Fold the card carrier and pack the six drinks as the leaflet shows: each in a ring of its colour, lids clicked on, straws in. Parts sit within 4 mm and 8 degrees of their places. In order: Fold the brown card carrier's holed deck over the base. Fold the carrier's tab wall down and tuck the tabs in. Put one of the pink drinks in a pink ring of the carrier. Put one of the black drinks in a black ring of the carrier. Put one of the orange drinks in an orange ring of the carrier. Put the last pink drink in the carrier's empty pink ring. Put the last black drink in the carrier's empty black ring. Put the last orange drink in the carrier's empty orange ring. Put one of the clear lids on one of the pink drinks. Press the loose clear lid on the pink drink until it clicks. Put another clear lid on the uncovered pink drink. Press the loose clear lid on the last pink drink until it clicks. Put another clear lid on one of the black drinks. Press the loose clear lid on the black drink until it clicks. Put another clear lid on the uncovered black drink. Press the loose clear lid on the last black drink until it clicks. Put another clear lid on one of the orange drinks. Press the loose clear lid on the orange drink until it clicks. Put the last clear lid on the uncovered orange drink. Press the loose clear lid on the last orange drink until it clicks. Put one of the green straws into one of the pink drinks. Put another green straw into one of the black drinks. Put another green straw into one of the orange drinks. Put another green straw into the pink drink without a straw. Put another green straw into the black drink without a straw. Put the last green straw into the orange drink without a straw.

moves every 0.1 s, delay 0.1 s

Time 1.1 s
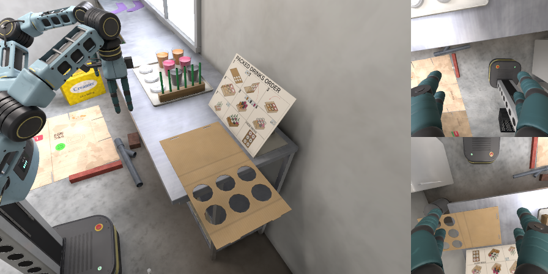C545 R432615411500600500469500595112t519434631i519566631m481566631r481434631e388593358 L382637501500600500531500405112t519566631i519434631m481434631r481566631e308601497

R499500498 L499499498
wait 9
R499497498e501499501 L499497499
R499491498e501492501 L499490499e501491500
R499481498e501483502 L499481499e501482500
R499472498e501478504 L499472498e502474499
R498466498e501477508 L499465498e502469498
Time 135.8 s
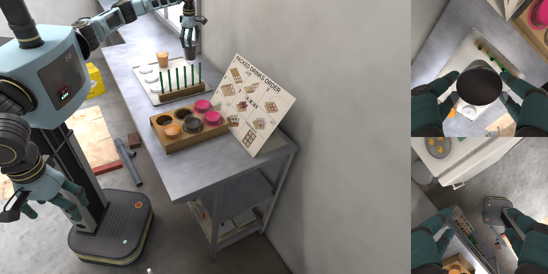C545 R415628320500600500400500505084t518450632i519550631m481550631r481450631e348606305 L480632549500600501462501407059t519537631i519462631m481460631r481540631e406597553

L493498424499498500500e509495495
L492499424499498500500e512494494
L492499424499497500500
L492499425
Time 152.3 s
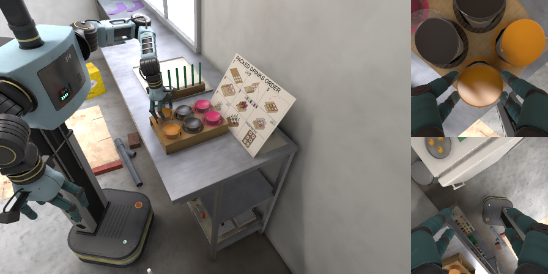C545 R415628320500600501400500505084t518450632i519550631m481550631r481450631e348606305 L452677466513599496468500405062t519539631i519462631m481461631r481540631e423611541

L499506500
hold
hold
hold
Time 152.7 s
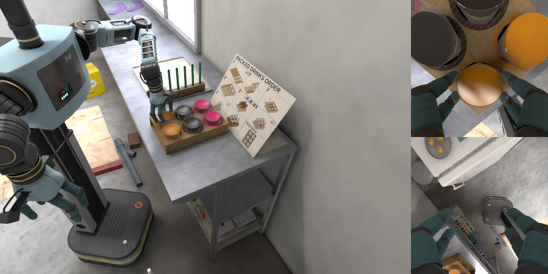C545 R415628320500600501400500505084t518450632i519550631m481550631r481450631e348606305 L452679466513599496468500405062t519539631i519462631m481461631r481540631e423612541

L499500501t500495500i501508499m501509499r501491499
Lt500498500i500503500m500503500r500497500
L499499501500499500500t500501500i500499500m500499500r500501500
Lt500503500i500497500m500497500r500503500
Lt500505500i500495500m500495500r500505500
L499498501500499500500t500515500i500484500m500484500r500515500
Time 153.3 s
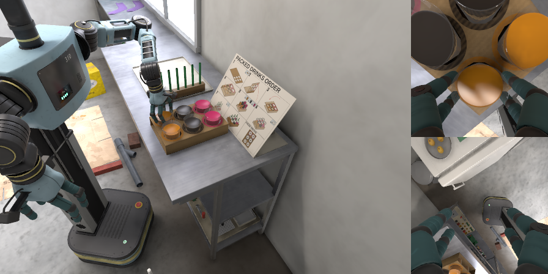C545 R415628320500600501400500505084t518450632i519550631m481550631r481450631e348606305 L452679466513599496469500405066t519542631i519459631m481459631r481542631e423612541

L499490501t500513500m500487500r500512500
L499479501t500508500i500490500r500508500e500491502
L499462500e500484504
L499448502m500499500e499479504
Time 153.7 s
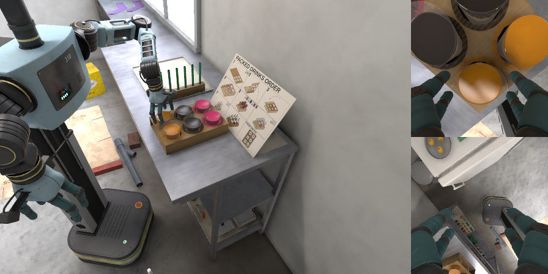C545 R415628320500600501400500505084t518450632i519550631m481550631r481450631e348606305 L452676466513599496470500405092t519554631i519446631m481446631r481554632e423609541

L499439508
L498437518500500501500
L497449535500501502500
L497464552501501503500
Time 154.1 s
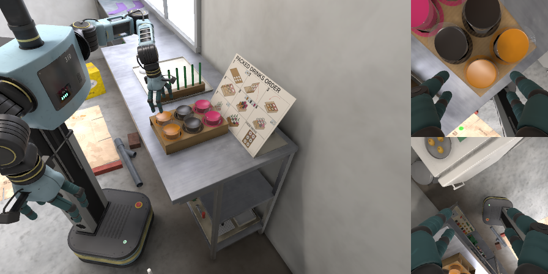C545 R415628320500600501400500505084t518450632i519550631m481550631r481450631e348606305 L452658469513599496470500405093t519554631i519446631m481446631r481554632e419602545

L495480565501501503500
L493490572501501504500
L490496574502500504500
L487499575502500504500
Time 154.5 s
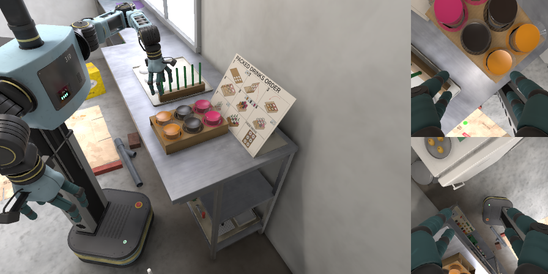C545 R415628320500600501400500505084t518450632i519550631m481550631r481450631e348606305 L451651488510599496469499405093t519554631i519446631m481446631r481554632e400600555

L484500574502500503500
L481500573502500503500e433498507
L478500573502500504500e438499501
L476501572502500504500e443500497
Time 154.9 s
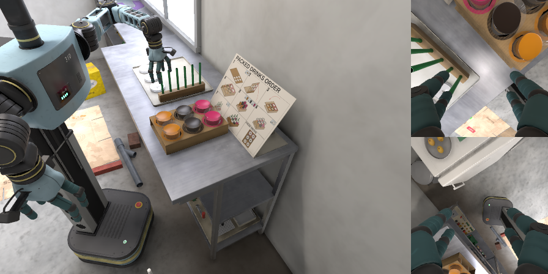C545 R415628320500600501400500505084t518450632i519550631m481550631r481450631e348606305 L446651511507600497469499405093t519554631i519446631m481446631r481554632e379599558

L474502571502499504500e446500494
L473506570502499504500
L473517565502499504500
L475531559502500504500
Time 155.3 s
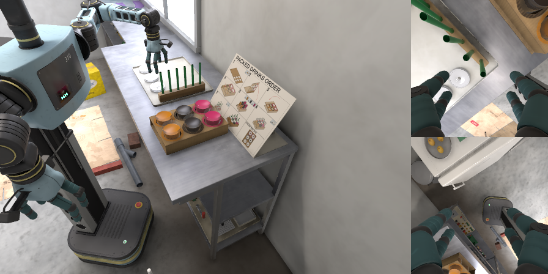C545 R415628320500600501400500505084t518450632i519550631m481550631r481450631e348606305 L439651533503600498469499405093t519554631i519446631m481446631r481554632e363599556

L480547547e481497494
L485559535e490499497
L489564525e499501500
L491563519e506502502
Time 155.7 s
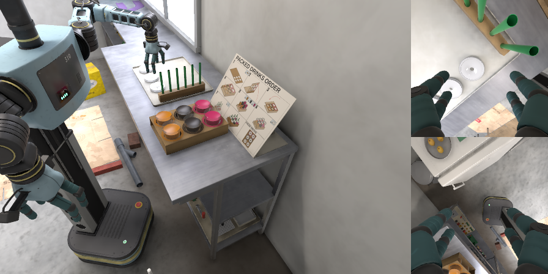C545 R415628320500600500400500506084t518450632i519550631m481550631r481450631e348607305 L433666547500600499469499405093t519554631i519446631m481446631r481554632e359598554

L493553514e508501503
L494541510e507502502
L496525506
L497513503
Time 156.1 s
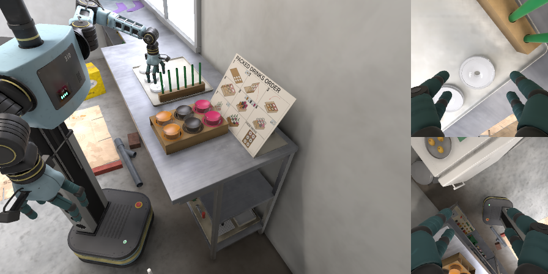C545 R415628320500600500400500505084t518450632i519550631m481550631r481450631e348606305 L432682551500600499469499405093t519554631i519446631m481446631r481554632e361599555

hold
hold
hold
L499500500
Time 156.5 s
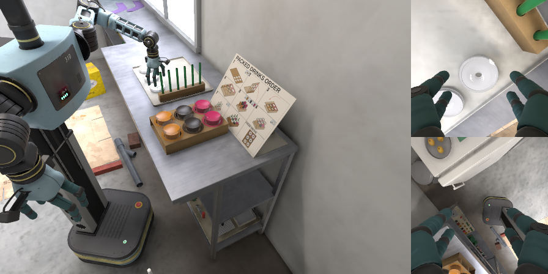C545 R415628320500600500400500505084t518450632i519550631m481550631r481450631e348606305 L431684552500600500469500405093t519554631i519446631m481446631r481554632e361599555

L499501500
L498506501
L498513501
L498521501
L498527501
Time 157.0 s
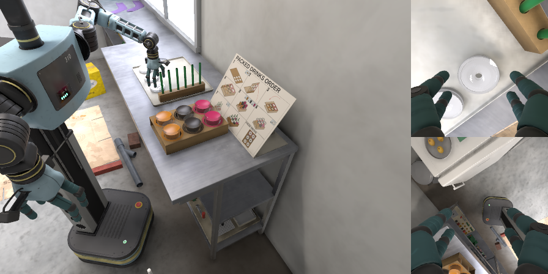C545 R415628320500600500400500505084t518450632i519550631m481550631r481450631e348606305 L431687552500600500469500405093t519554631i519446631m481446631r481554632e362599556

L499527501
L499523501
L499514500
L499507500
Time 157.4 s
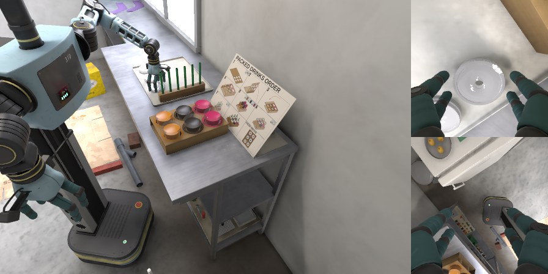C545 R415628320500600500400500505084t518450632i519550631m481550631r481450631e348606305 L431695552500600500469500405093t519554631i519446631m481446631r481554632e366600556

hold
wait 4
L500500499
hold
hold
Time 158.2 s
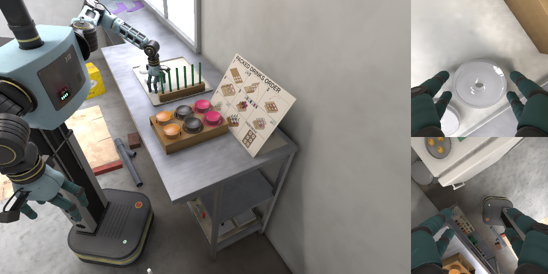C545 R415628320500600500400500505084t518450632i519550631m481550631r481450631e348606305 L431696552500600500469500405093t519554631i519446631m481446631r481554632e367600557

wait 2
Lt499488500i500512500m500512500r500490500
hold
Lt500489500i500512500m500511500r500490500
Lt500500499i500499500m500500499r500501500
